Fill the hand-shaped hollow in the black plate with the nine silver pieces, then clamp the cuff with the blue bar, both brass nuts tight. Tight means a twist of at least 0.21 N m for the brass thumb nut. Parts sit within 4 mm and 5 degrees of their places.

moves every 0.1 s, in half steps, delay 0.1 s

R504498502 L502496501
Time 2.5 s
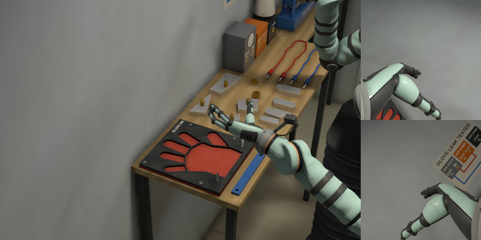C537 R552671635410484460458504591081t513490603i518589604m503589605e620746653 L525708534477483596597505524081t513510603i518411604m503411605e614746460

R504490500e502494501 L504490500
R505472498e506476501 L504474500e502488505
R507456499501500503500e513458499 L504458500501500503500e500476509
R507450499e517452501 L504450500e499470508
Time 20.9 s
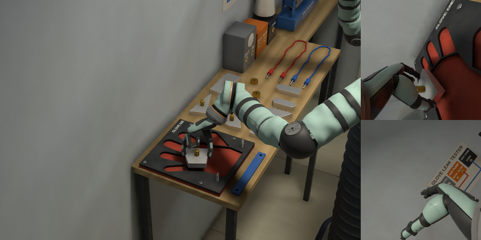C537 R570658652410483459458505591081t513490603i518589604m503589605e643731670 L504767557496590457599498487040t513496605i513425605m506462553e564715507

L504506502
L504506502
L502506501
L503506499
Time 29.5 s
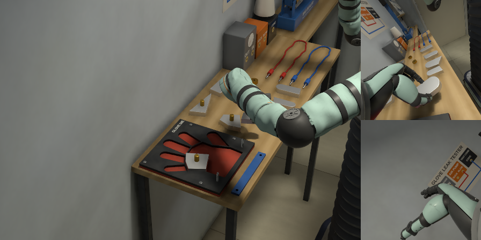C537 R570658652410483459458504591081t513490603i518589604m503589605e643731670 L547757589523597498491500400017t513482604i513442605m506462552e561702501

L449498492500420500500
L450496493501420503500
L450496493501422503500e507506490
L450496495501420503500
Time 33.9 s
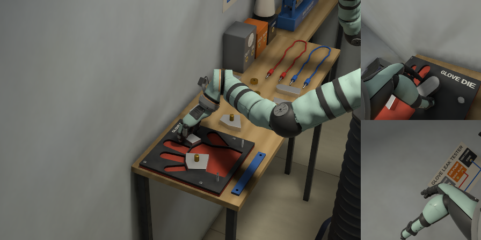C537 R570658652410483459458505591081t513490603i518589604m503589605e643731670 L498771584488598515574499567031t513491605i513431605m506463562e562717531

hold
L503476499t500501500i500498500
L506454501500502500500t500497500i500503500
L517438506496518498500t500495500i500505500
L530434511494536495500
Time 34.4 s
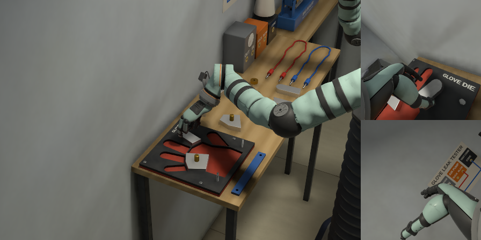C537 R570658652410483459458505591081t513490603i518589604m503589605e643731670 L499765585488598515576499565029t513490605i513432605m506464562e561716530

L544454515490552493500t499495500i499504500e491478461
L555480518485566493500t500496500i500504500e494480460
L559494520485572495500t500499500i500501500
L560496523485572495500t500499500
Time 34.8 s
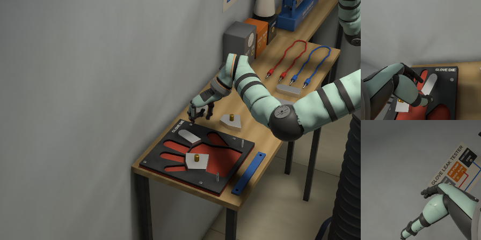C537 R571658652410483459458504591081t513490603i518589604m503589605e643731670 L509758588497600509596500528021t513485605i513438605m506464562e560712521

L563498522484572497500
L564498523485574500500
L564498523486574502500
L564498523485574504500
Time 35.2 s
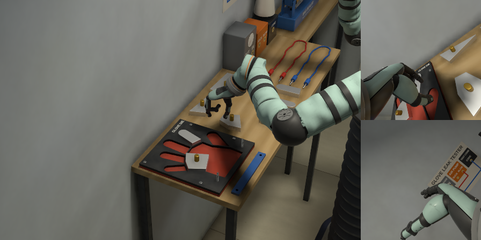C537 R570658652410483459458505591081t513490603i518589604m503589605e643731670 L522758592499600497597500474021t513484605i513437605m506464562e560710514

L563498520486574507500
L564496523488572508500
L565498521490572508500e495482491
L565498521491574511500
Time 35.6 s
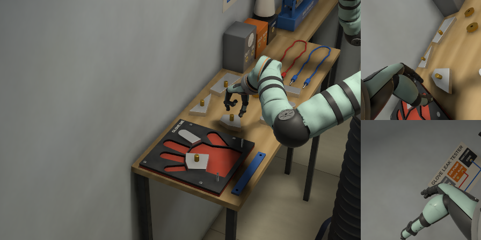C537 R570658652410483459458504591081t513490603i518589604m503589605e643731670 L536757597489599490569500428021t513484605i513437605m506464562e560708510

L565498521492574514500
L566498519494574513500
L564498518496574514500
L564498518498574514500
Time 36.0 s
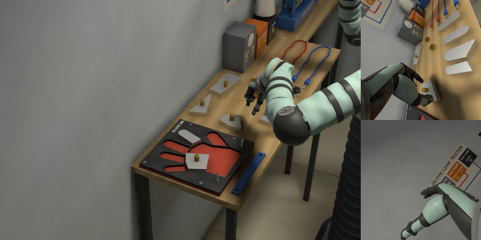C537 R570658652410483459458505591081t513490603i518589604m503589605e643731670 L549758601474596494521500402021t513484605i513437605m506464562e559704508

L562502517501570513500
L559506516503566512500
L547520512504554511500
L533534509503540508500
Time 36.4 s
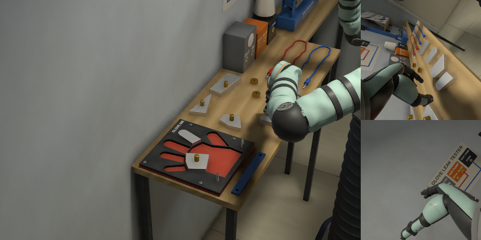C537 R570658652410483459458505591081t513490603i518589604m503589605e643731670 L561759605465593511471500404021t513484605i513437605m506464562e558702508

L520536505501522503500
L508530501
L503516499
hold
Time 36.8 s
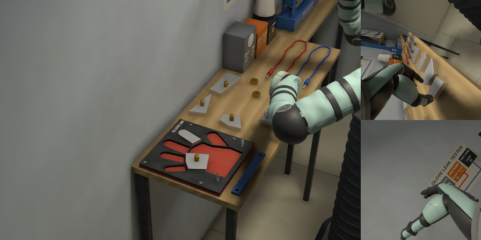C537 R570658652410483459458505591081t513490603i518589604m503589605e643731670 L564766606465592516458500409021t513484605i513437605m506464562e559704509

L503498499
hold
L502500501
L502512501
L503526499500502500500
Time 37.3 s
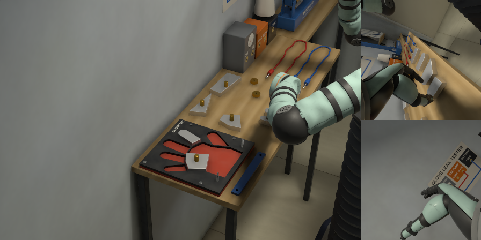C537 R571658652410483459458505591081t513490603i518589604m503589605e643731670 L564767606465592516458500409021t513484605i513437605m506464562e559705509

L503530499
L503524499
L503512499
hold
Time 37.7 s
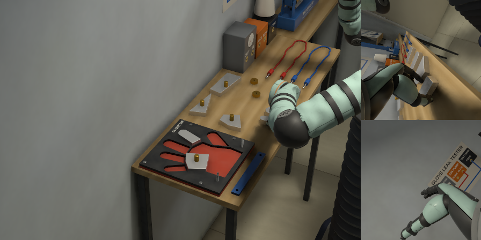C537 R570658652410483459458505591081t513490603i518589604m503589605e643731670 L564773606465592517457500410021t513484605i513437605m506464562e560708510

hold
Lt500497500i500503500
Lt500495500i500505500
Lt500495500i500505500
Lt500495500i500505500
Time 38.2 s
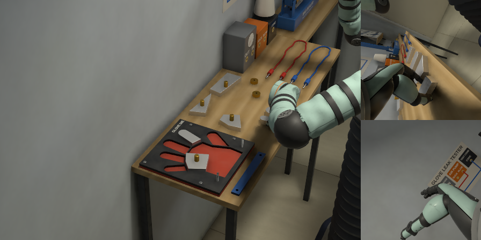C537 R570658652410483459458505591081t513490603i518589604m503589605e643731670 L564774606465592517457500410016t513481605i513441605m506464562e560709510

Lt500495500i500505500
Lt500495500i500503500
Lt500497499i500504499
Lt500492497i501509497m500500498
Lt501487496i502514496m500500497
Li502513496
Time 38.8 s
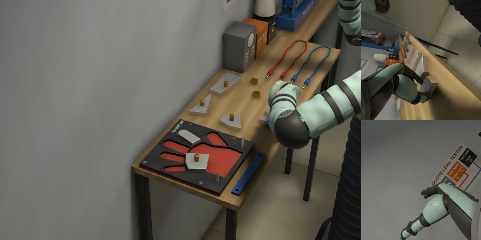C537 R570658652410483459458505591081t513490603i518589604m503589605e643731670 L564774606465592516457500410012t513478605i513444605m506464562e560709510

Lt501486496i502513496m500500497
Lm500500497
hold
Lm500500497
hold
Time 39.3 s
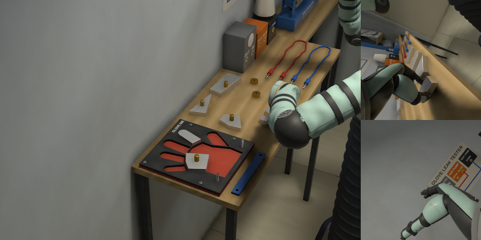C537 R570658652410483459458505591081t513490603i518589604m503589605e643731670 L564774606465592516457500410011t513477604i513445605m506464557e560709510

hold
Lm500500498
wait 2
L502496501m500499499
L502490501
L502470501
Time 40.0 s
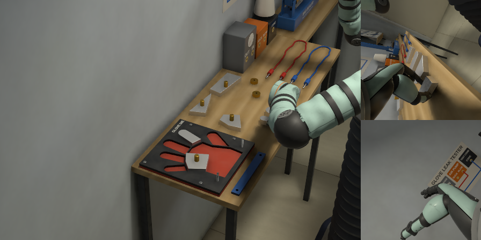C537 R570658652410483459458505591081t513490603i518589604m503589605e643731670 L564774606465592516457500410011t513477604i513445605m506463553e560709510

L503450499
L503442499
L503446499
L502466501
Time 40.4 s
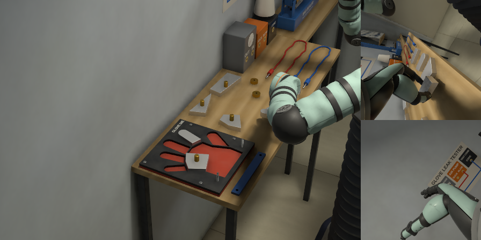C537 R570658652410483459458505591081t513490603i518589604m503589605e643731670 L564765606465592517457500410011t513477604i513445605m506463553e558703509

hold
hold
hold
hold
L494482493502498501500
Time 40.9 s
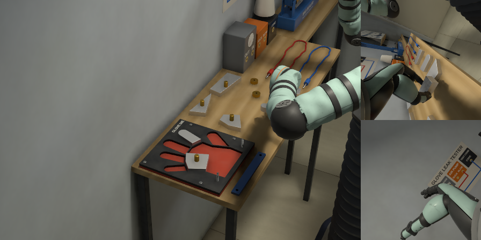C537 R570658652410483459458505591081t513490603i518589604m503589605e643731670 L564761606465592516457500410011t513477604i513445605m506463553e558701509

L479470484502496501500
L455476464500490500500
L430488446499486502500
L414494437499482502500
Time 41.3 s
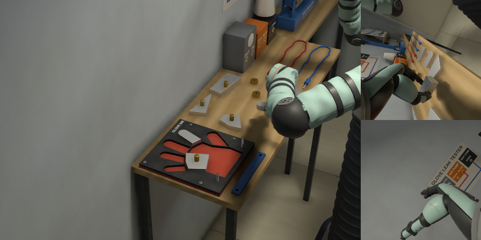C537 R571658652410483459458505591081t513490603i518589604m503589605e643731670 L559757602464592516461500408011t513477604i513445605m506463553e558696504

L411496434500482500500
L411496434500482500500
L410496433499482502500
L411496434499482502500
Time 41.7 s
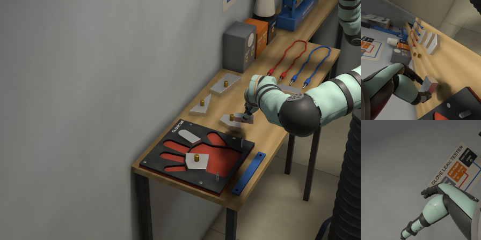C537 R570658652410483459458504591081t513490603i518589604m503589605e643731670 L539757587462592511473500404011t513477604i513445605m506463553e560687495

L411496434499480502500
L410496433499480502500
L411496434499482502500
L411496434499482502500
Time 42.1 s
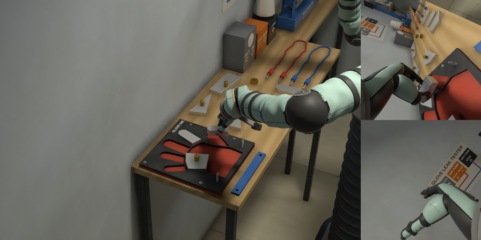C537 R570658652410483459458505591081t513490603i518589604m503589605e643731670 L518757572461592505487500401011t513477604i513445605m506463553e562682491

L411498434499482502500
L414502437499482502500
L422508440499484502500
L443526457499488502500
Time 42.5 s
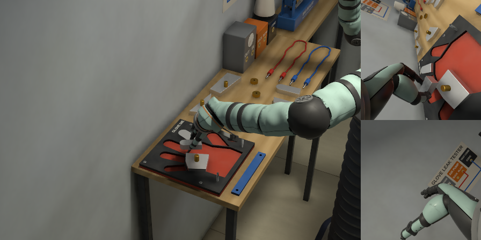C537 R570658652410484459458504591081t513490603i518589604m503589605e643731670 L498758558460592500501500400011t513477604i513445605m506463553e563685490

L468542474499492502500
L487540490
L499532497499498502500e495522515
L504516502
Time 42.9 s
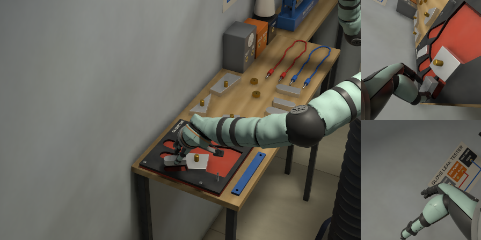C537 R570658652410484459458505591081t513490603i518589604m503589605e643731670 L489765551460592497507500400011t513477604i513445605m506463553e563694494

hold
hold
hold
L504500502
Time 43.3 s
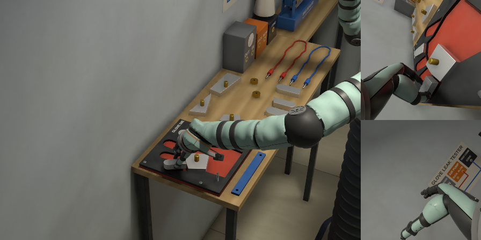C537 R570658652410483459458504591081t513490603i518589604m503589605e643731670 L489768551460591497507500400011t513477604i513445605m506463553e562695495

L504502502
L504502502
L504502502500502500500
L504504502
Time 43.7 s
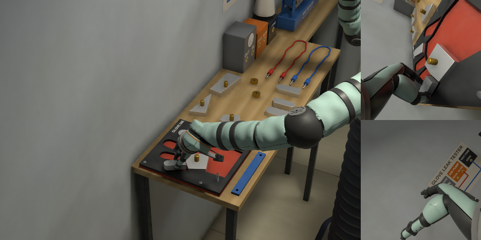C537 R570658652410484459458505591081t513490603i518589604m503589605e643731670 L489769551460591497507500400011t513477604i513445605m506463553e562695495

L504504502500500500500
L503506499
L503506499
hold
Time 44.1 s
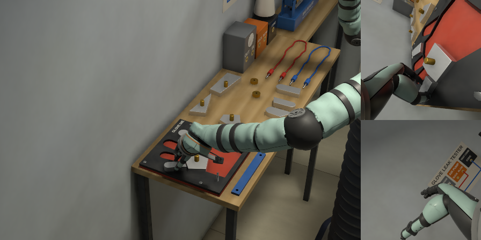C537 R570658652410483459458505591081t513490603i518589604m503589605e643731670 L489771551460592497507500400011t513477604i513445605m506463553e562697496

L504498502t501490498i501510498
Lt500497499i500503499
Lt500501500i500499500
Lt500501500i500499500
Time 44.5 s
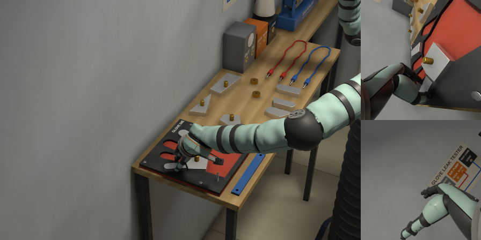C537 R571658652410483459458504591081t513490603i518589604m503589605e643731670 L489772551460591497507500400012t513478604i513444605m506463553e562698496

Lt500502500i500498500
Lt500502500i500498500
Lt501506500i501494500m500500501
Lt501508500i501491500m500501505
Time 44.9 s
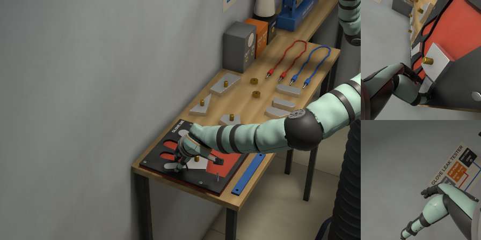C537 R570658652410483459458504591081t513490603i518589604m503589605e643731670 L489772551460591497507500400015t512480604i512442605m506463553e562698496

Lt501509500i501490500m500501506
Lt500507500i500492500m500501506
Lt500505500i500495500m499500505
hold
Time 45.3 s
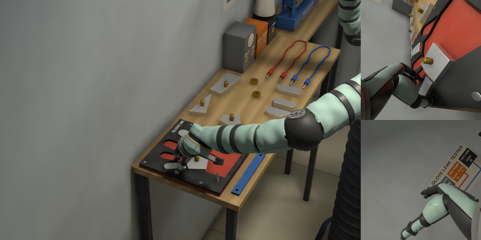C537 R570658652410483459458504591081t513490603i518589604m503589605e643731670 L489772551460591497507500400027t513488604i513433605m506464559e562698496

Lt500495500i500502500
Lt500488499i500509499m500500499
Lt501483498i501514499m500500497
L502492501t501486498i501512499
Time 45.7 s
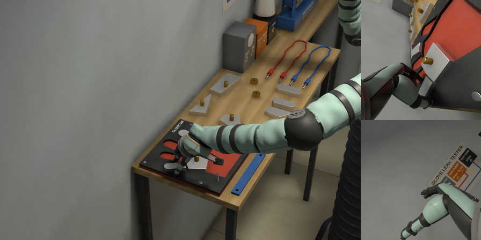C537 R570658652410483459458504591081t513490603i518589604m503589605e643731670 L489772551460591497507500400024t512486604i513434605m505464562e562698496

L502476501t501495500i501504500m500500499
L505456504t500504501i500497501m500500502
L519436515499504497500t500512501i499490501
L539430531501508492500t500513501i499489501m500500503
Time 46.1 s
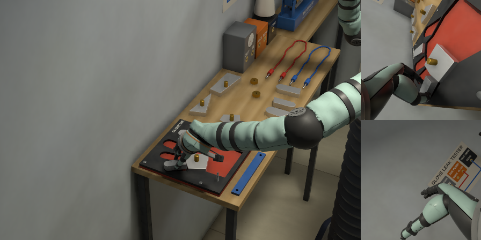C537 R570658652410484459458504591081t513490603i518589604m503589605e643731670 L489767551460591497507500400013t513478604i514441605m505464560e562695494

L558450551501514487500t500509500i499493500
L575476567500518485500e492476507
L583492575499520482500e487486518
L583496575499520482500e485496524
